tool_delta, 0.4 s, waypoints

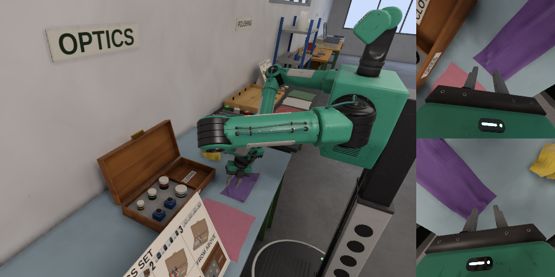R 261 755 1130, -18 98 10, -48 -17 86, 36. L 163 756 942, -17 98 9, 98 17 10, 36. Base. Camera 829, 3 48 88, 100 -6 0

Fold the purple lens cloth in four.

R496502488506497503500 L495498487494497497500 B500500500
